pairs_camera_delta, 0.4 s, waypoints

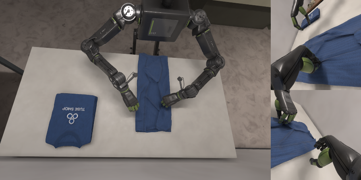R -14 95 845, 3 47 88, 59 70 -39, 44, tips 15 18 124, 21 76 125, 4 76 125, -13 77 122, -27 79 109. L 211 81 938, -15 32 94, 94 -25 23, 0, tips 15 -38 124, 23 -45 124, 5 -47 125, -12 -47 122, -28 -49 109. Base. Camera 1740, 10 -31 -95

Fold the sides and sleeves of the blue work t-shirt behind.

R: position x=+0 y=+0 z=+1 rotation rx=+0.0 ry=+0.1 rz=+0.5 grip=+1 thumb thumb_x=+0 thumb_y=-1 thumb_z=+0 index index_x=+0 index_y=+1 index_z=+0 middle middle_x=+0 middle_y=+0 middle_z=+0 ring ring_x=+0 ring_y=+0 ring_z=+0 little little_x=+0 little_y=+0 little_z=+0 | L: position x=-13 y=-1 z=-5 grip=+1 thumb thumb_x=+1 thumb_y=-14 thumb_z=-5 index index_x=-3 index_y=+7 index_z=-3 middle middle_x=+0 middle_y=+4 middle_z=-3 ring ring_x=+0 ring_y=-1 ring_z=+0 little little_x=+0 little_y=-1 little_z=+0 | base forward=+0 left=+0 turn_left=+0.0
